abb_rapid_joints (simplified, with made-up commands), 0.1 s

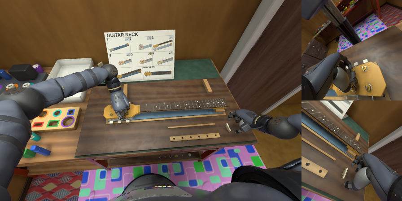R joints -22 111 -42 123 154 27 -47, 334 -457 905, 0 0 -100, 100 -9 0, 36, tips 15 11 125, 15 82 126, 6 43 74, -10 40 66, -22 39 60. L joints 73 18 -97 63 114 -92 -123, 477 90 907, -3 -1 -100, 97 23 -3, 2, tips 21 -33 107, 18 -57 109, 7 -45 63, -9 -42 57, -21 -41 51. Torso joints 789. Base. Head -9 54. Camera 122 -12 1492, 58 -9 -81, -16 -99 0
T_ROB_R: MoveAbsJ [-21.8,110.9,-41.9,122.7,154.5,27.2,-46.5], v10, fine, tool0;
T_ROB_R: g_MoveTo 36.2;
T_ROB_R: Set_thumb [15.4,11.5,124.8];
T_ROB_R: Set_index [15.4,82.2,125.6];
T_ROB_R: Set_middle [5.8,43.3,74.2];
T_ROB_R: Set_ring [-9.9,40.2,66.3];
T_ROB_R: Set_little [-21.7,39.5,59.7];
T_ROB_L: MoveAbsJ [73.4,17.8,-97.2,63.5,114.2,-92.5,-123.3], v10, fine, tool0;
T_ROB_L: g_MoveTo 2.4;
T_ROB_L: Set_thumb [21.0,-33.4,106.8];
T_ROB_L: Set_index [18.3,-57.1,108.8];
T_ROB_L: Set_middle [6.7,-44.5,63.2];
T_ROB_L: Set_ring [-9.5,-41.7,56.7];
T_ROB_L: Set_little [-21.5,-41.1,51.3];
Set_torso [788.9];
Set_base [0.0,0.0,0.0];
Set_head [-9.0,54.0];

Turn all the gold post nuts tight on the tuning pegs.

T_ROB_R: g_MoveTo 36.4;
T_ROB_R: Set_thumb [15.4,11.3,124.8];
T_ROB_R: Set_index [15.2,82.2,125.8];
T_ROB_R: Set_middle [6.3,43.2,74.3];
T_ROB_R: Set_ring [-10.0,40.2,66.8];
T_ROB_R: Set_little [-21.2,39.7,59.8];
T_ROB_L: MoveAbsJ [73.3,17.9,-97.3,63.6,114.1,-92.4,-123.3], v20, fine, tool0;
T_ROB_L: g_MoveTo 6.5;
T_ROB_L: Set_thumb [21.1,-29.9,106.8];
T_ROB_L: Set_index [17.8,-60.2,108.8];
T_ROB_L: Set_middle [6.7,-44.1,63.2];
T_ROB_L: Set_ring [-9.9,-41.4,57.0];
T_ROB_L: Set_little [-20.9,-40.5,51.7];
